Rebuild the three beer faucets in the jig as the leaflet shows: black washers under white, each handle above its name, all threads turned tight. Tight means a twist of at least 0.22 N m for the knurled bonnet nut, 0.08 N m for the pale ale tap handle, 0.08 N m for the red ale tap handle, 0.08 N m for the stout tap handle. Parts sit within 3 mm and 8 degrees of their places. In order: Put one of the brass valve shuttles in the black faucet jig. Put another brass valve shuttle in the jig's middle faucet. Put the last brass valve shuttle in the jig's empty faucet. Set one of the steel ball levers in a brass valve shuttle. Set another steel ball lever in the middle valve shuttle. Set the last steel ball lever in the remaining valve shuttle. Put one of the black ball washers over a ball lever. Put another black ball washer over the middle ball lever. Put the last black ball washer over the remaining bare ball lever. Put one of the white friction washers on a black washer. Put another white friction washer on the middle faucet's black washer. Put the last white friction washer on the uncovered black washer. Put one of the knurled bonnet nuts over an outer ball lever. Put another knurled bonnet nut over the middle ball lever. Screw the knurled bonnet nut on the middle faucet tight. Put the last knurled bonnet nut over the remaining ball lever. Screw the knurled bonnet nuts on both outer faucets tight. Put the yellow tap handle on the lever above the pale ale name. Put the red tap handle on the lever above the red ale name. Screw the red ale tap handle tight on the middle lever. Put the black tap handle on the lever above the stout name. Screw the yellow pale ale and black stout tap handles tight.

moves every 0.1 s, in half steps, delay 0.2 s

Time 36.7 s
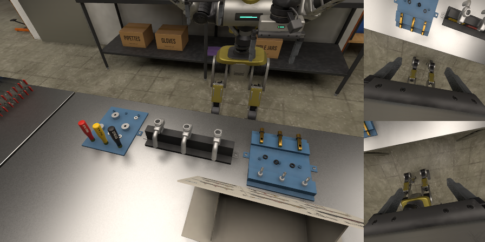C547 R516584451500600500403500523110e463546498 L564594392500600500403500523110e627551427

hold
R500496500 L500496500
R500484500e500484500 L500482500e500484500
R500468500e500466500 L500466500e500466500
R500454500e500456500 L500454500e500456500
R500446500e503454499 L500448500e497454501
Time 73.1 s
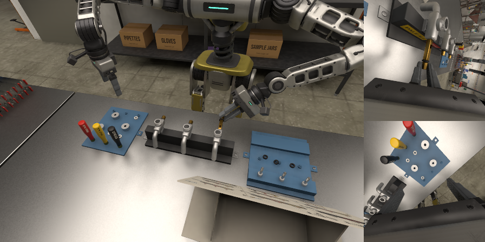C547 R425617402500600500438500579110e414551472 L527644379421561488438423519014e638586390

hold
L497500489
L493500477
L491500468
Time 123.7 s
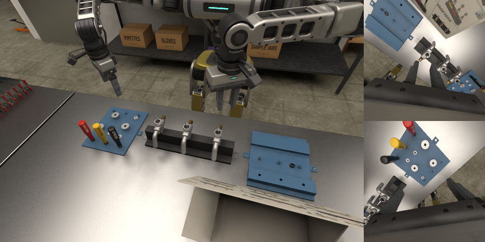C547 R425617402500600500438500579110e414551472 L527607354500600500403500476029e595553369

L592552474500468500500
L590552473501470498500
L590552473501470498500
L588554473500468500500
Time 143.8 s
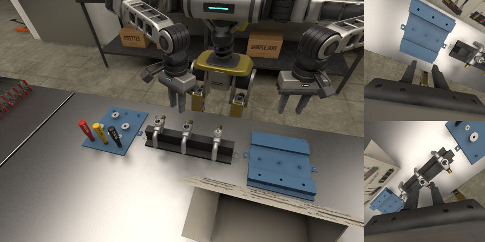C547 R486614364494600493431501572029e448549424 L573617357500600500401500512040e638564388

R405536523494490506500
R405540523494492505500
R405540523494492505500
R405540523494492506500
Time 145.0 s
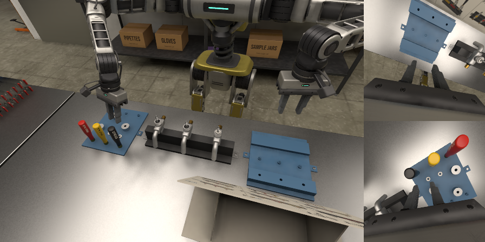C547 R424639379485596477417501556029e417560456 L573617357500600500401500512040e638564388

R454562513
R475550507
R491530501
hold
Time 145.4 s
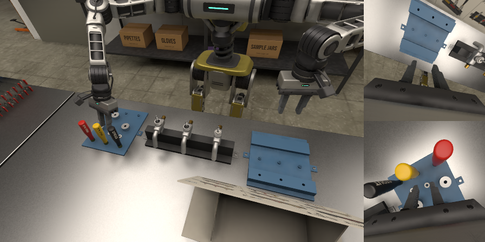C547 R411653382484595474415500553029e414567461 L573617357500600500401500512040e638564388

R500502500
hold
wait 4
R500510500
R500520500
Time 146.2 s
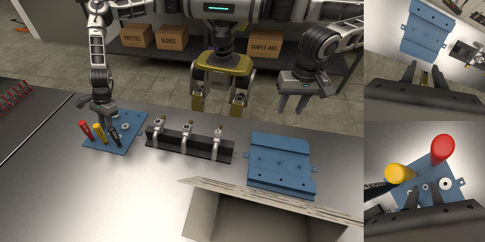C547 R410655382483595474415500553029e414569460 L573617357500600500401500512040e638564388

R500528500
R501528498
R503524499
R500514500
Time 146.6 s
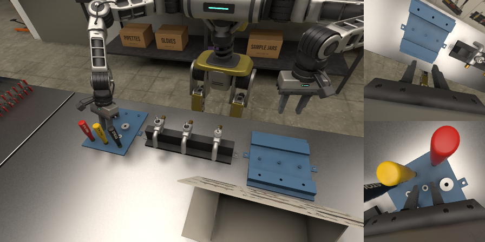C547 R410658382483595474415500553029e415571459 L573617357500600500401500512040e638564388

R499508502
hold
hold
R500498500500500500471
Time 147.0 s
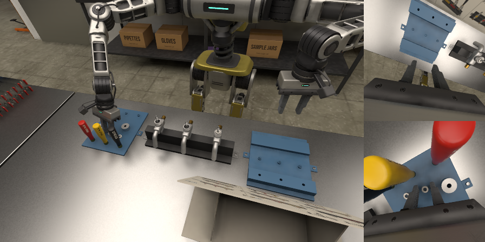C547 R410663382484595474415500553029e415573458 L573617357500600500401500512040e638564388

hold
hold
hold
hold
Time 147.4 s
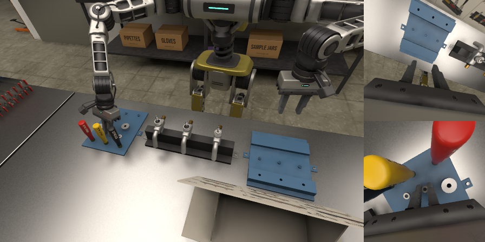C547 R410663382483595474415500553015e415573458 L573617357500600500401500512040e638564388

hold
R501482498
R503462499e496476507
R513436498e497462510
R527420494
R545416489
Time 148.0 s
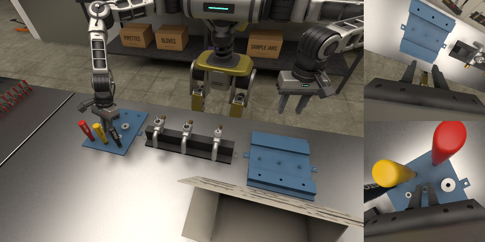C547 R410659382483595473415500553015e415571459 L573617357500600500401500512040e638564388

R561420485
R574432483502506501500
R584440480502514501500
R588450479500516500500
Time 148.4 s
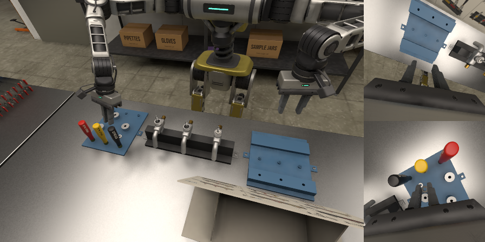C547 R420641380483595473415500553015e415562460 L573617357500600500401500512040e638565388

R591456478500516500500
R595464477500514500500e535470446
R598468476501512498500e544472440
R598472476501512498500
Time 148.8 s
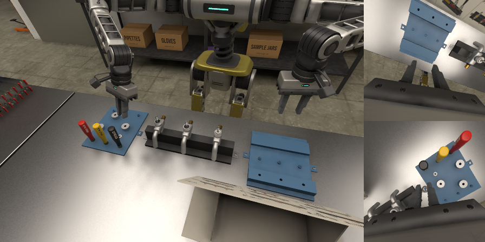C547 R438629375480595476422500562015e420556451 L573617357500600500401500512040e638565388

R598474476500512500500
R599474478500512500500
R599474478498512499500
R599480476498514499500
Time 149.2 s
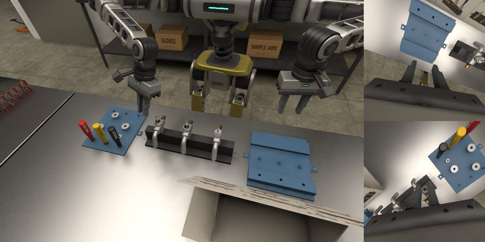C547 R460623370478595478428500569015e431551438 L573617357500600500401500512040e638564388

R599488476500514500500
R592506478500510500500
R577522482500508500500
R547532489
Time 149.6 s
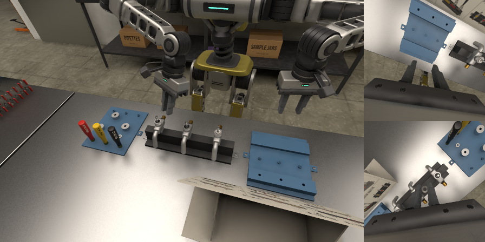C547 R482619365476595480436500576015e445549426 L573617357500600500401500512040e638564388

R522532496e521512488
R505522497
hold
R500500500
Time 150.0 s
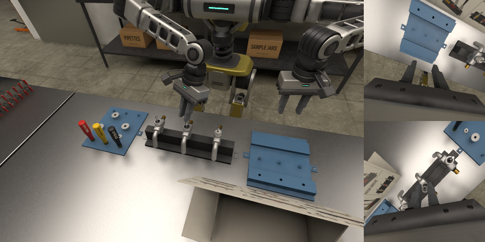C547 R493624363475595481439500579015e455552420 L573617357500600500401500512040e638565388

hold
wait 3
R500506500
R500512500
R500516500
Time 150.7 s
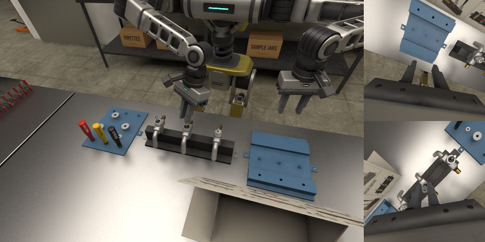C547 R493625362475595481438500579015e455553419 L573617357500600500401500512040e638565388

R500512500
R500508500
hold
hold
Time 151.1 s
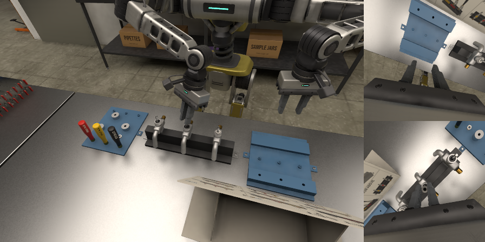C547 R493628362475595481438500579015e456554419 L573617357500600500401500512040e638565388

hold
R500508500
R500518500
R500524500
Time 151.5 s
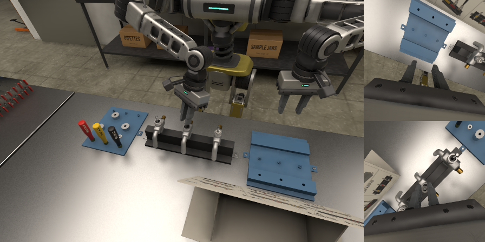C547 R493629362475595481438500579015e456554419 L573617357500600500401500512040e638565388

R500524500
R500518500
R500512500
R500506500
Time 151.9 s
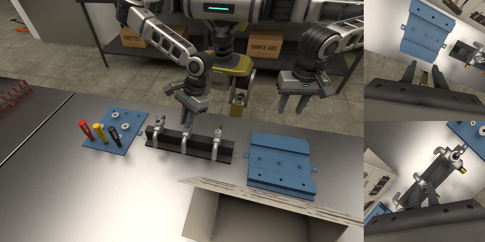C547 R493634362475595481438500579015e456557418 L573617357500600500401500512040e638565388

hold
hold
R500500500500500500511
hold
hold
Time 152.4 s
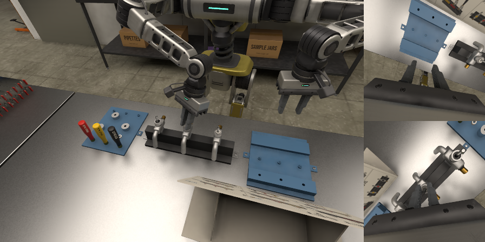C547 R493635362475595481438500579015e456558418 L573617357500600500401500512040e638565388

hold
R500490500
R500474500
R497448501
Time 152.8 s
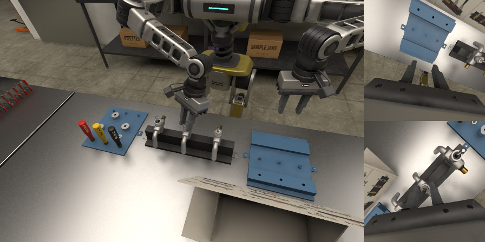C547 R493634362475595481438500579026e456558418 L573617357500600500401500512040e638565388

R493424502
R477414506
R457420510
R435442513500494500503
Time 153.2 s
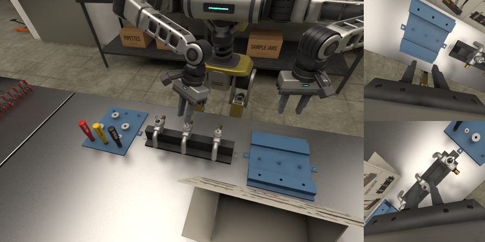C547 R492622363475595481438500579026e455552420 L573617357500600500401500512040e638565388

R418476516500482500500
R407506517502474501500
R405528517502474501500e429512553
R407542517500476500500
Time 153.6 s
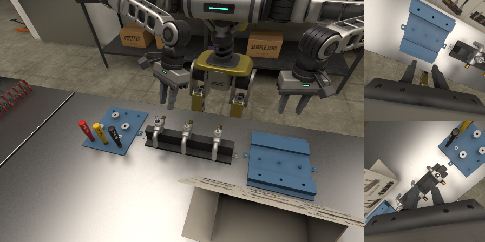C547 R477612366477595478431500573029e443546428 L573617357500600500401500512040e638565388

R411550518500478500500
R413554519500480500500
R415556518500482500500
R415558518500482500500
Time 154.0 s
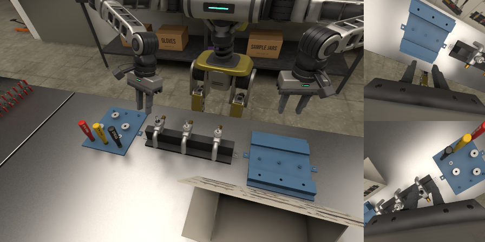C547 R457621370482595475420500559029e429551440 L573617357500600500401500512040e638564388

R415558518500482500500
R418560516500480500500
R420564515500478500500
R431570514500482500500e487528523
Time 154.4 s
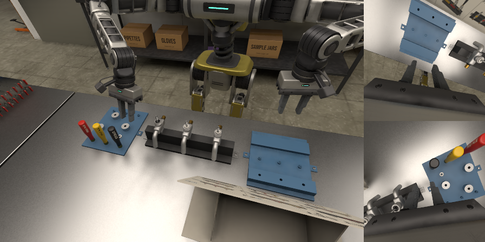C547 R438634373486595473412500547029e420559450 L573617357500600500401500512040e638564388

R442574511500490500500e493530510
R460566509
R478552504
R491534501499500502500
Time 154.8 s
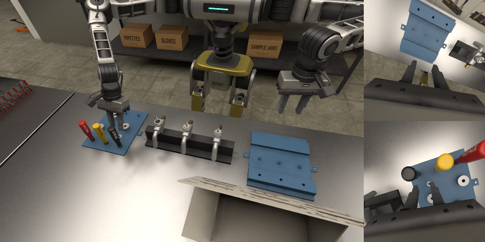C547 R424649376489595472407500537029e416566456 L573617357500600500401500512040e638565388

R498512499
hold
hold
hold
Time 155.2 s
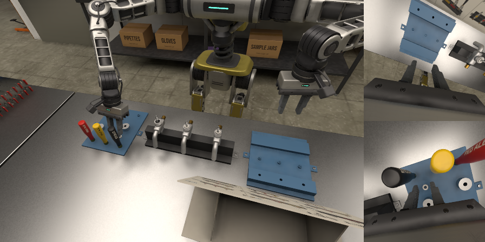C547 R422655377488595471407500537029e416570455 L573617357500600500401500512040e638564388

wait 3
R502510501
R502522501
R500530500
R498530499
R500522500
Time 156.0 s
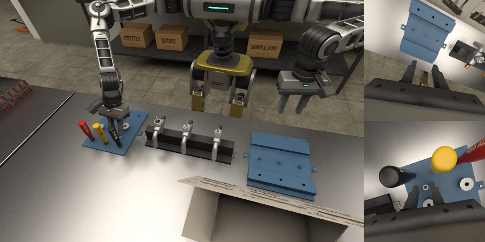C547 R422657377488595471407500537029e416571455 L573617357500600500401500512040e638564388

R499516502
hold
hold
R501500498500500500471
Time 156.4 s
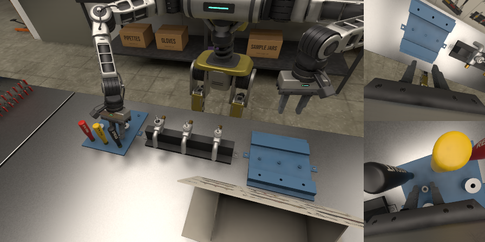C547 R422662377488595471407500537029e417573454 L573617357500600500401500512040e638564388

hold
R502500501
hold
hold
